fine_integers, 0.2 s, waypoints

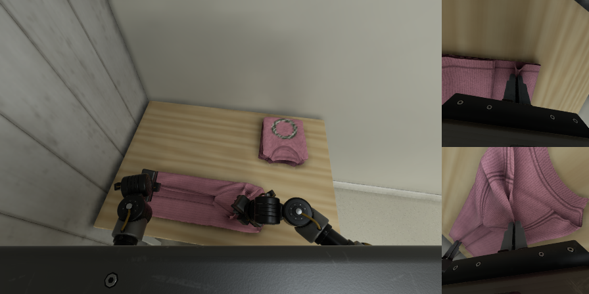R 329 -62 36, 23 33 -91, -53 -74 -40, 2. L 438 272 28, 39 7 -92, 91 -19 37, 3. Base. Head 0 58. Camera 119 0 826, 53 0 -85, 0 -100 0
32854,-6208,3622,-26067,8370,-1685,238,43802,27210,2823,22212,18518,5241,288,0,0,0,-5,10124

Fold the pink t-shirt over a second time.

32882,-6206,3631,-26047,8349,-1626,0,43807,27221,2827,22214,18518,5246,502,20,-3,4,-1,10123
